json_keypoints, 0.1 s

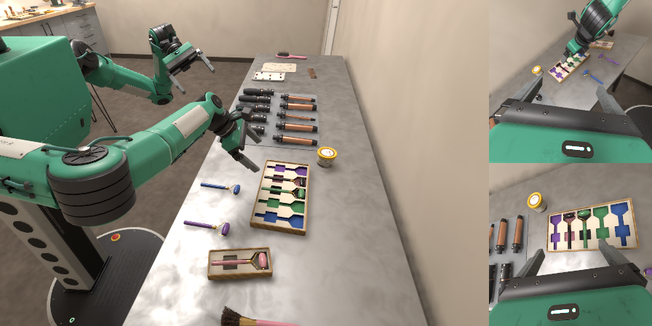R 690 34 147, 63 12 -77, -3 -98 -18, 110. L 487 228 303, 63 -59 -51, -78 -49 -40, 110. Camera 709 -615 630, -7 78 -63, 100 7 -2
{"right": {"points": [614.0, 19.0, 239.2, 691.6, 97.6, 159.1, 687.7, -30.2, 135.4]}, "left": {"points": [411.8, 298.0, 363.7, 437.0, 196.2, 276.4, 537.9, 259.2, 328.9]}}

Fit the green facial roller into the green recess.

{"right": {"points": [633.9, 27.3, 203.2, 722.9, 92.4, 122.8, 711.3, -36.5, 110.7]}, "left": {"points": [412.0, 297.9, 363.9, 437.2, 196.1, 276.6, 538.1, 259.1, 329.1]}}
